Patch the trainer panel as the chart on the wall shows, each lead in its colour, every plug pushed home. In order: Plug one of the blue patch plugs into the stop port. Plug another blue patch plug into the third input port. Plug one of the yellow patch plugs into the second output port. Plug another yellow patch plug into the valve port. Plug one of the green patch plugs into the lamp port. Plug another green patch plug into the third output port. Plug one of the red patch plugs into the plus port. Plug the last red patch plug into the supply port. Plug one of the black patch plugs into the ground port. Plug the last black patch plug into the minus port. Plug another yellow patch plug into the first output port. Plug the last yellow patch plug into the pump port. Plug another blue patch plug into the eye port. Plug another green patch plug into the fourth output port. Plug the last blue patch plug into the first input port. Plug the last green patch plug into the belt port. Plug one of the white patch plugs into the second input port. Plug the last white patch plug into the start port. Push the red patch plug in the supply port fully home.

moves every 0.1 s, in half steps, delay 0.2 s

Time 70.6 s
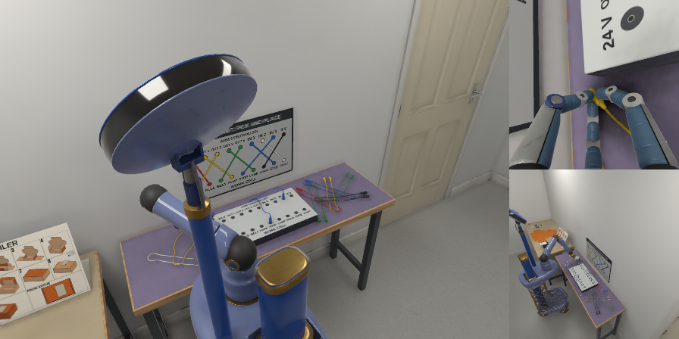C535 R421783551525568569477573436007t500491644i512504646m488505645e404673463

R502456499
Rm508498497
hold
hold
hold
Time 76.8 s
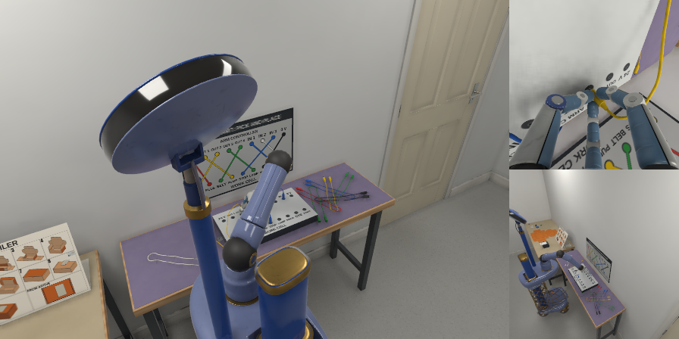C535 R468772554437576512427436522009t500491645i513505645m487506645e510664492

Ri503502500
Rt500495500i502502500m498502500
Rt500495501i501502501m500502501
R499500498498500496500t500495502i501502501
R496496500497494477500i501502501m500501501
R490490503495488455500t500498501
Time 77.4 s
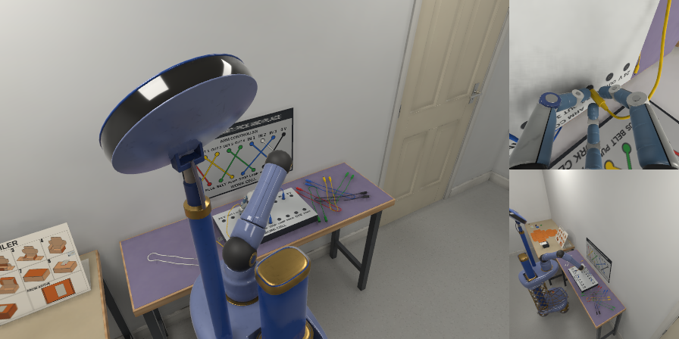C535 R468772554437576512427436522018t500485645i516507645m483508645e510664492

R487486504495484440500m500501500
R487484504494482434500t500499500
R487484504495484437500
R487486504495486446500
R491490504497490459500
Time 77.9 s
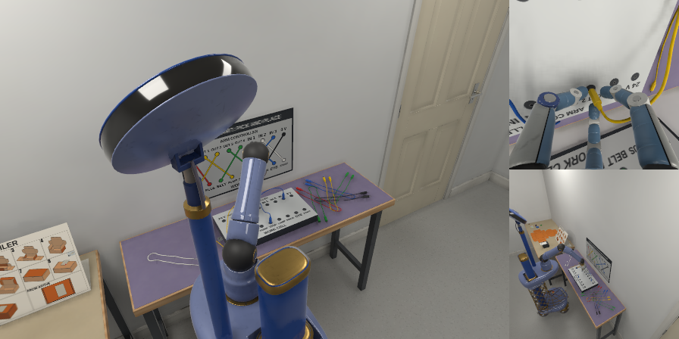C535 R467771554469595503406469515023t500481647i517509646m483510646e486654494

R495494503499494471500
R498496501499496485500
hold
hold
hold
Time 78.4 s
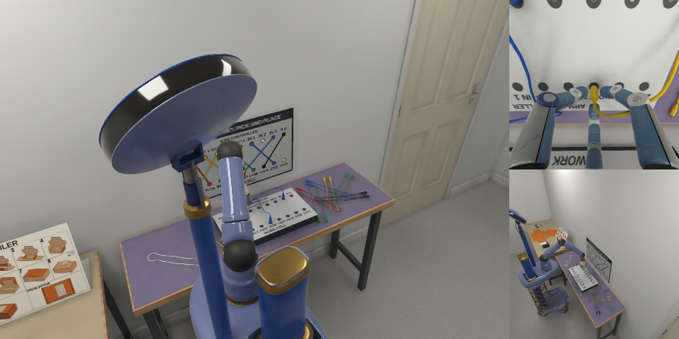C535 R466769554499600500400499508023t500480647i517510646m483510646e467652493

hold
R500502500t500505500i496498500m503498500
R500504500
R500504500t500505500i496498500m503498500
Rt500505500i496498500m504498500
R500502500t500505500i496498500m504498500
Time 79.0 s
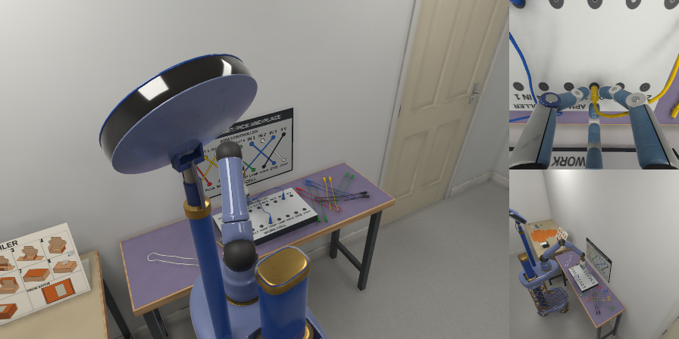C535 R466769554500600500400500507018t500484647i515508647m485509646e467653494

Rt500505500i495497500m504498500
Rt500500499i500500499m504497500
R500502500t500505498i494496497m505497498
R500504500t500511495i487492493m512493494
R500508500t500515493i482490490m516491490
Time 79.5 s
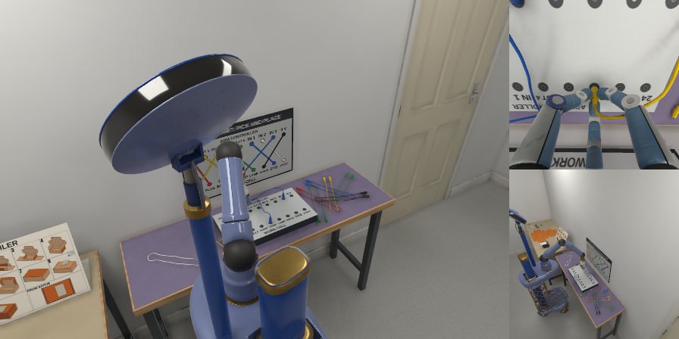C535 R466769554500600500400500507010t500488647i512507648m489507647e467653494

R502510499t500515492i481489489m517490489
R500514500t500515492i481489488m517489488
R500520500
R500522500
R500518500
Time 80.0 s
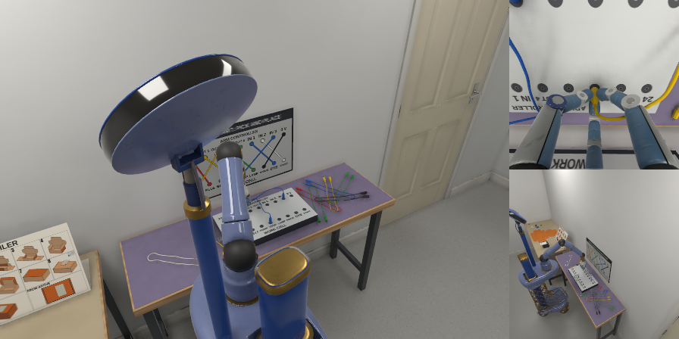C535 R466771554500600500400500507007t500490646i511506647m490506646e467653494

hold
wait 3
R498510501t500512493i484491490m515491491
R498506501t500503497i493496495m506496496
R500504500t500493499i504502499m495502499
R500502500t500490501i508505501m492505501
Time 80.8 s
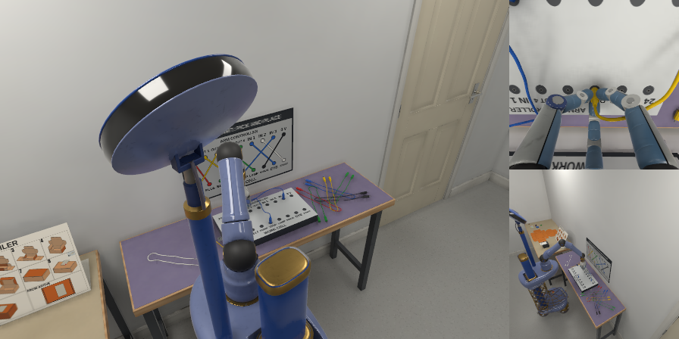C535 R466772554500600500400500507007t500490646i511506646m490506646e467654495

R500498500t500489501i508505501m491505501
R500490500t500494501i506504501
R500478500t500498500i502501500m497501500
R500468500
R500454500t500501500m501500500
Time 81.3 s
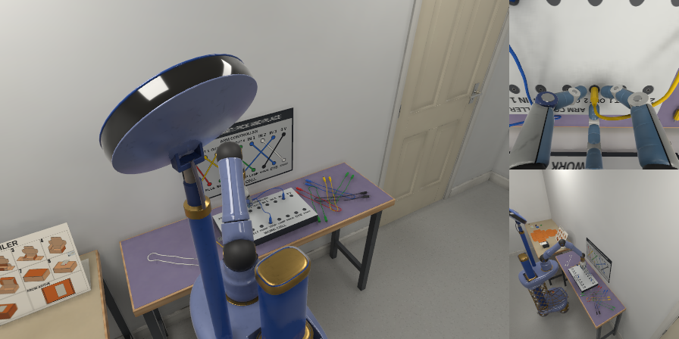C535 R466772554500600500400500507025t500479647i518510646m483510646e467654494

R500442500
R500428500
R500422500
R500428500
R500442500
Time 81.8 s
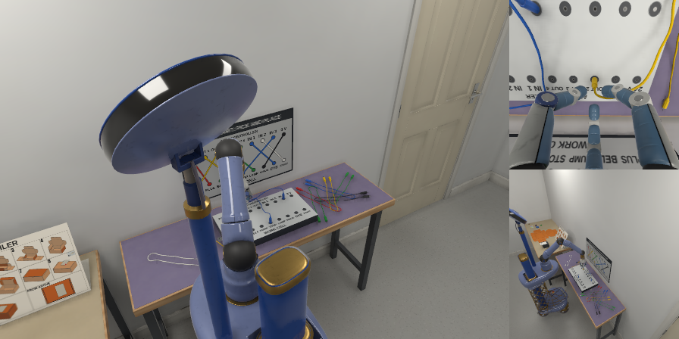C535 R466758554500600500400500507027t500479647i519511646m482511646e467647489

R500466500
R500488500
hold
hold
hold
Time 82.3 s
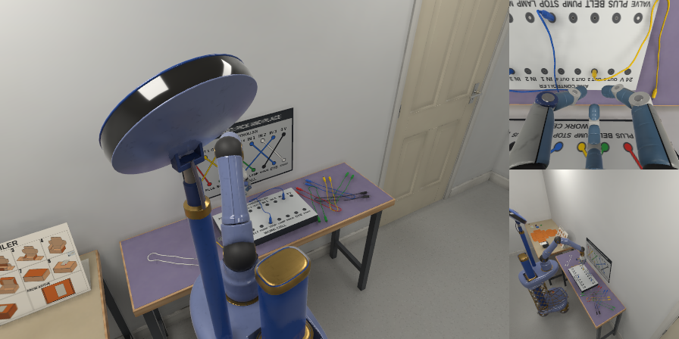C535 R466746554500600500400500507027t500479647i519511646m482511646e468643484

B499498500
B497493500
B496488500
B494483500
B492478500
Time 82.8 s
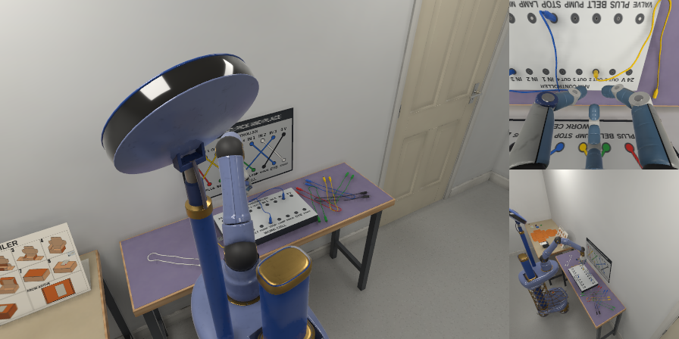C535 R468746555500600500400500507027t500479647i519511646m482511646e469643484

B490473501
B488469501
B487465500
B486461500
B485458501
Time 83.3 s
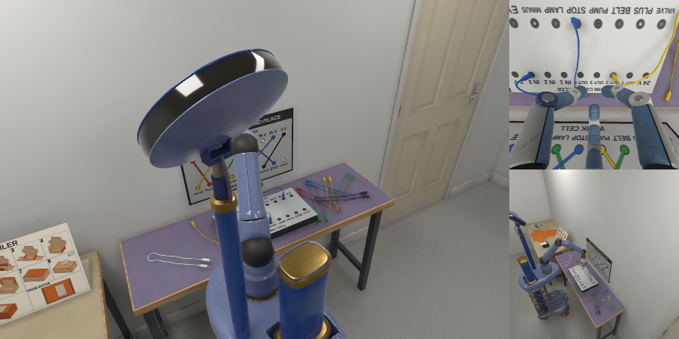C535 R481746558500600500400500507027t500479647i519511646m482511646e482643487

B483456501
B483454500
B482452500
B482451501
B482450501
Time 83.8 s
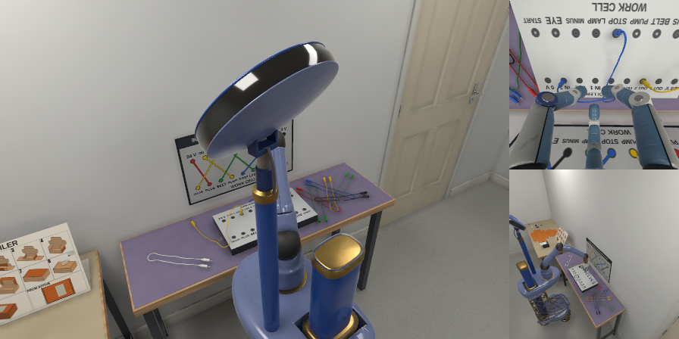C535 R505746564500600500400500507027t500479647i519511646m482511646e504643493

B482451500
B482452500
B483453501
B483455501
B484457500
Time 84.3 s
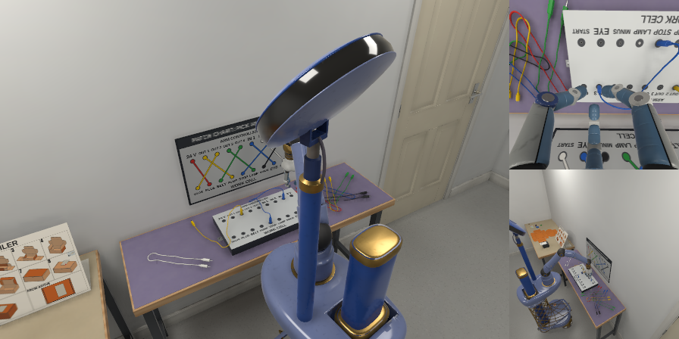C535 R531746571500600500400500507027t500479647i519511646m482511646e531643500

B485460500
B487464501
B488468501
B490472500
B491476500
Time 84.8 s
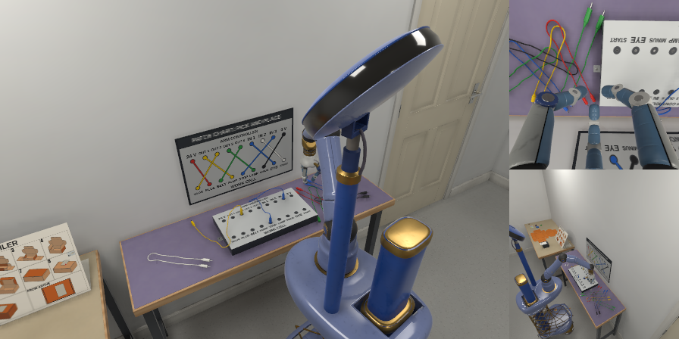C535 R553746577500600500400500506027t500479647i519511646m482511646e553643506

B493481500
B495486500
B497491500
hold
hold
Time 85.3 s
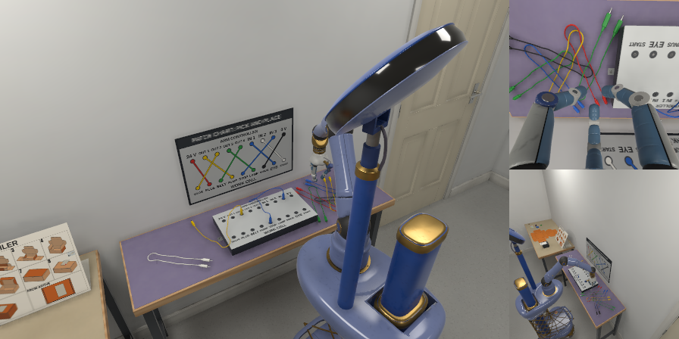C535 R563746580500600500400500506027t500479647i519511646m482511646e565643509

hold
hold
hold
R463504489504488503500
R424508478508476503500
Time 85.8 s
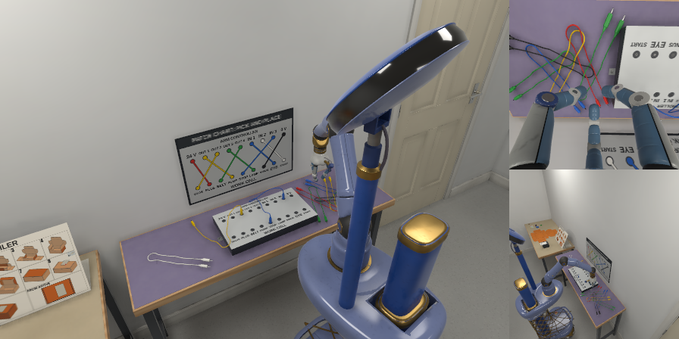C535 R564746580500600500400500506027t500479647i519511646m482511646e566643510

R394510468513464504500
R379510464514456506500
R368506461515452504500
R366504460514452502500
R368504459514454502500
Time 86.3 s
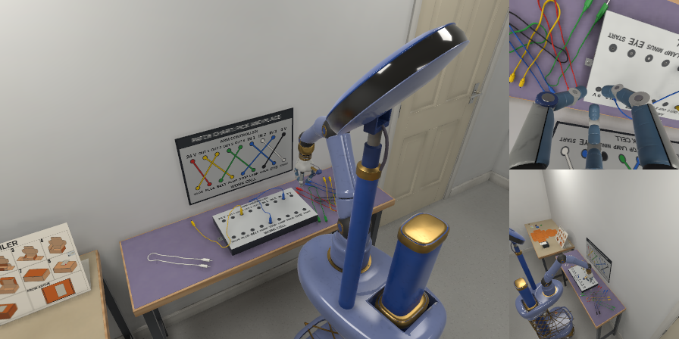C535 R540748573495600509402497478027t500479647i519511646m482511646e561639504

R373502461513454500500
R372502459513454498500
R369502458513454498500
R369502458514454497500
R370500460514456497500
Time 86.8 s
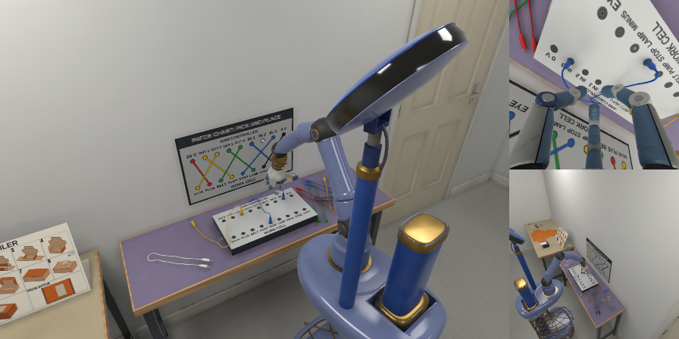C535 R506749562491598518420503440027t500479647i519511646m482511646e550638499

R370500460516456496500
R370502460518454496500
R370504460520452495500
R373504461522452496500
R373506461527452496500e426530463
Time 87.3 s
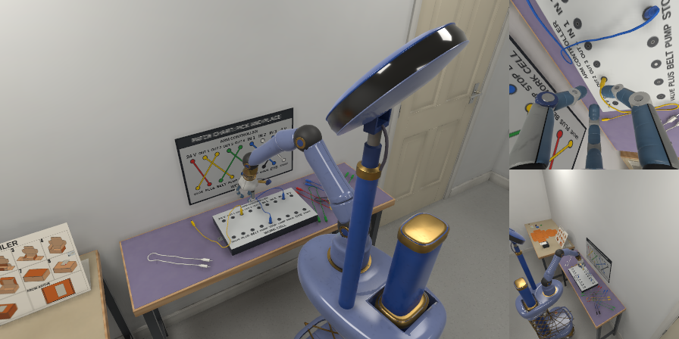C535 R471749552485595527452517414027t500479647i519511646m482511646e535642495

R373510461532452493500e422536456
R378516463537452493500e422542452
R385520468538454492500
R394526472540456491500
R403536477543458492500
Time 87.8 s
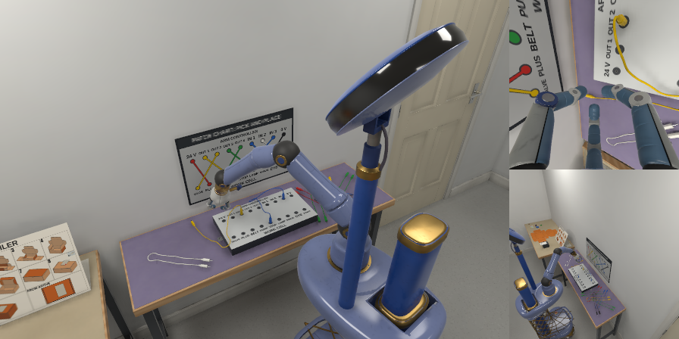C535 R438752542477587542494542410027t500479647i519511646m482511646e516652487

R414552485545460491500
R427568492544462489500
R446578500536472491500
R466580508522484496500
R483564511511494499500
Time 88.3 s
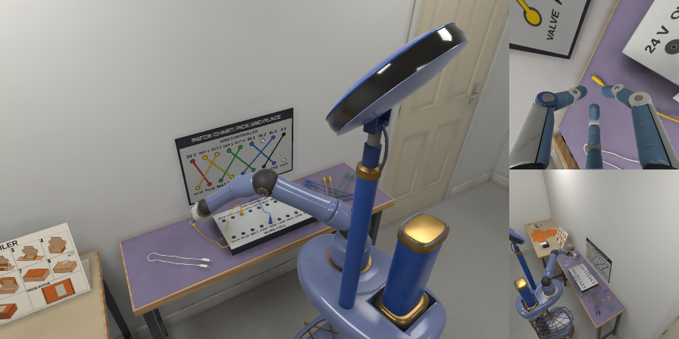C535 R415765538466572561529570435027t500479647i519511646m482511646e498670473

R493544513504498500500
R499520507
hold
hold
hold
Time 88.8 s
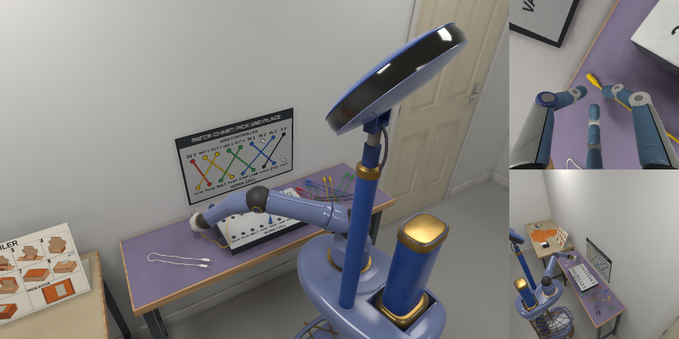C535 R411777539464568564533574441027t500479647i519511646m482511646e491685469

hold
R501500502
hold
R502500504
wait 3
R487506522
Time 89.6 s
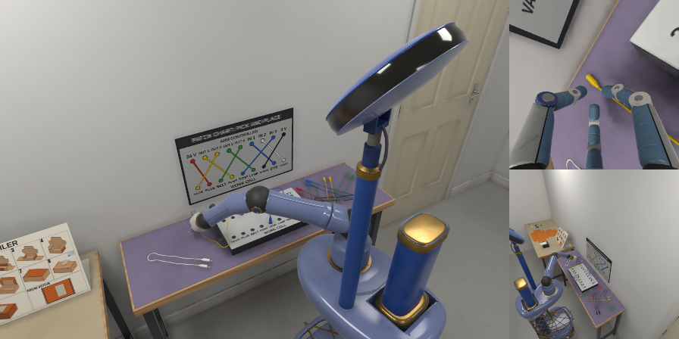C535 R412777540464567564533574441027t500479647i519511646m482511646e491685469

R474514542499498498500
R473526549497498499500
R478532540
R486532525
R491528513
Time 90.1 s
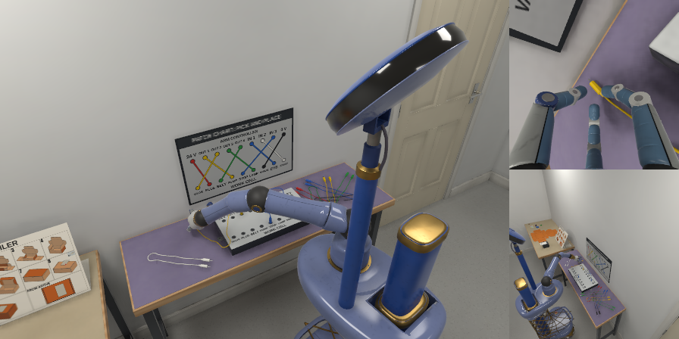C535 R408780547464568564534573441027t500479647i519511646m482511646e492693478

R496516506501498502500
R498506501
Rm499501501
Ri500502501
Rm498502501
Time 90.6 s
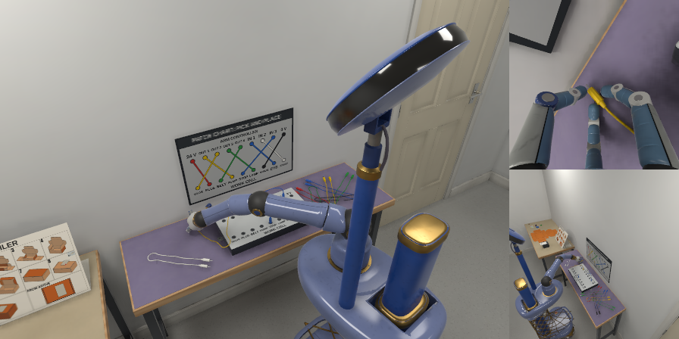C535 R406786550463568563534573441025t500479647i519509646m482509646e492701481

Ri499503501
Rm498503502
hold
Rt500503500i497501501m501501501
R500506500t500505500i495499500m504499500
Rt500505500i495498500m504498500
R500506500t500505500i494498500m504498500
R500506500t500505500i495499500m504499500
Rm504499500
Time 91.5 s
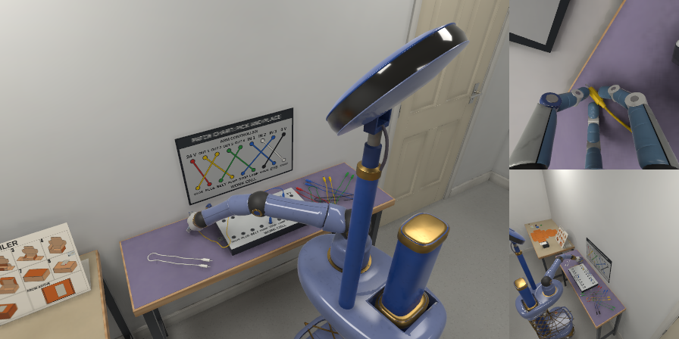C535 R405786550463568563534573441017t500484647i515507647m485507646e492701481

Rt500502499i496499498m504500499
Rt500504497i492498496m507498496
R500502500m507498496
R500494500t500504498i491497496m508498496
R500482500m508498497
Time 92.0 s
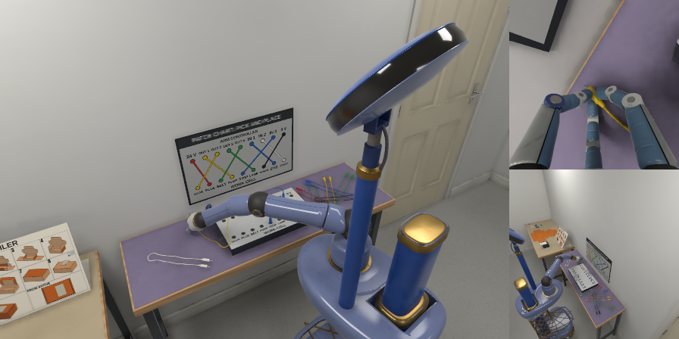C535 R405786550463568563534573441009t500489646i512505646m487505646e492701481

R500470500t500502500
R500460500m509498497
R500444500
R500434500
R502454499i491498496
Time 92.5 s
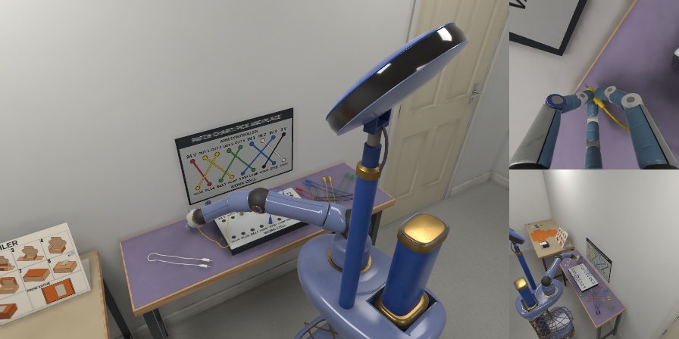C535 R405780550463568563534573441007t500492645i511504646m487505646e492697481

Rm509498496
R501498502499500498500
Ri491499496
hold
R500500500
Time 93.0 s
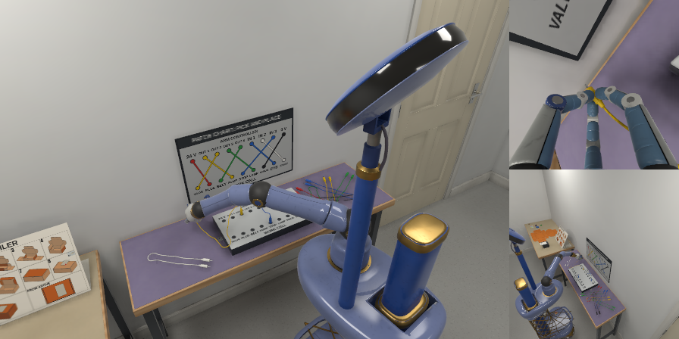C535 R405772550463568563535573441007t500492645i511504646m488505646e493689481

R500494500
R502460499
R504420498499502503500
R511396495493514513500
R517394489484526521500
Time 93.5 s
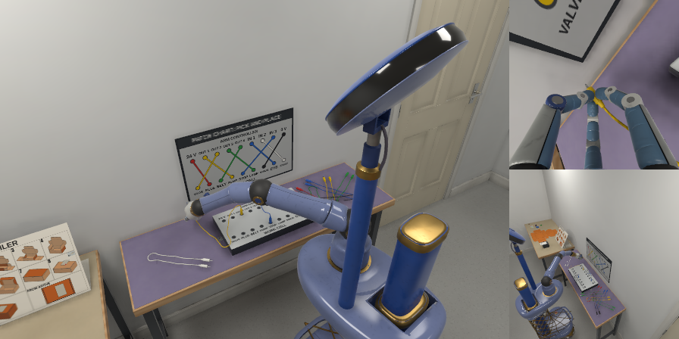C535 R406767550463568563534573441006t500492645i511504646m488505646e494687481

R521412485479536529500
R527432482477542534500
R530454480476544537500m510498496
R533464477476544537500
R538474477475544535500i490499496
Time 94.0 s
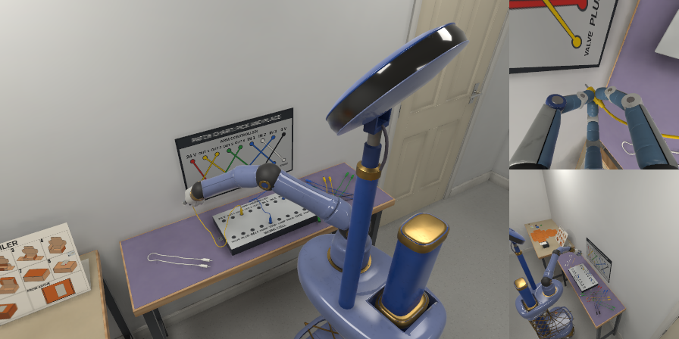C535 R411744546464569562499567425006t500492645i511504646m488505646e500668478

R537480475477544534500
R541486475478546536500
R542490472476546537500i491499496
R542492472477546534500
R540494473479544533500t500501500
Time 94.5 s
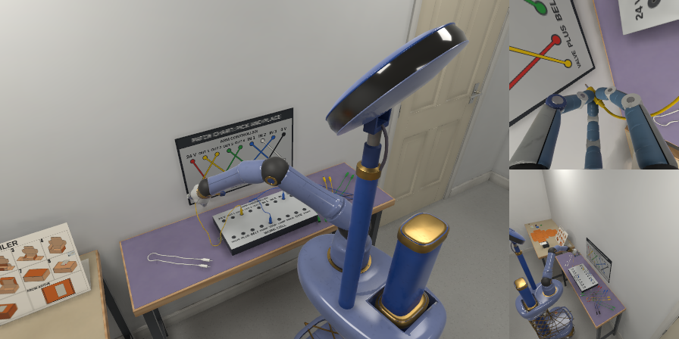C535 R421739540465571562449541424006t500492645i511505646m488505646e506656469

R540498473479544533500t499500500m510498495
R542500472477544534500
R544502471478546536500i490500496
R543502470478548536500
R543506470479546533500e512488453
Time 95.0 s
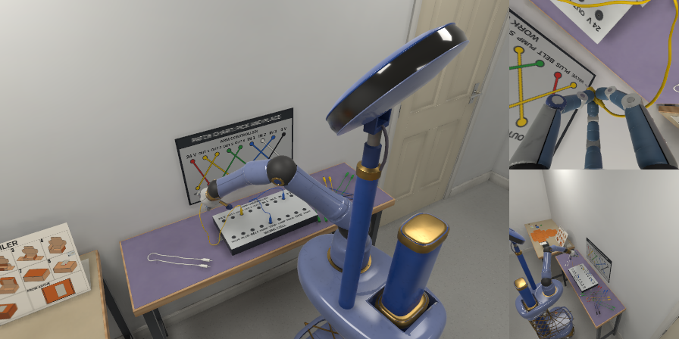C535 R432738533467573560415505448007t500491645i511505646m488505646e510649459

R542506472479544533500e512492456
R540508473479544533500
R540510473479546533500
R540514473479548533500
R538516474480548532500
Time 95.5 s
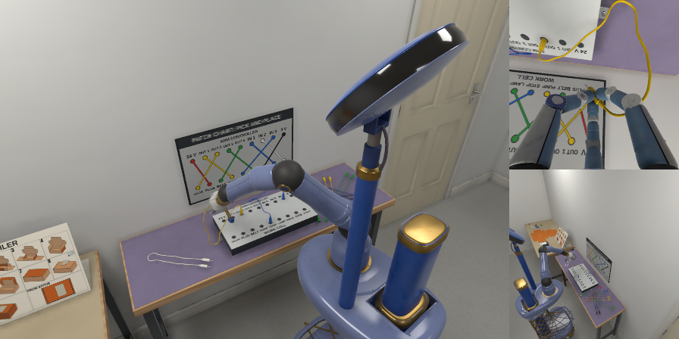C535 R443740525468574559406469489007t500491645i511505646m488505646e514646448

R538518477481548534500
R534522479481546534500
R532526479480546532500
R530532480480546532500
R527542482480548532500m510499495
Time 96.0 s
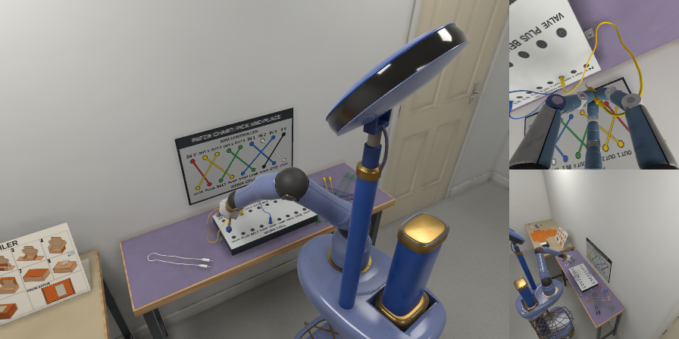C535 R453745519470576558425444535007t500491645i511505646m488505646e516646438

R523552484482546531500
R519562488484538526500t500499500
R512568492487528520500
R507560496494514510500
R503544496497504504500t500502499i492497496m508497497
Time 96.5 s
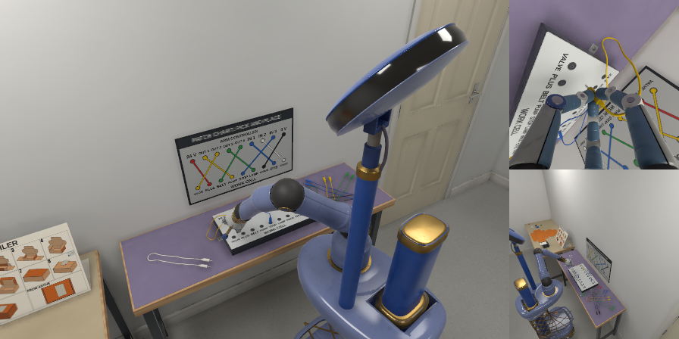C535 R459758515473577557462437567007t500491645i511505646m488505646e512652433

R502524499
hold
R500500500
Rm508498496
hold
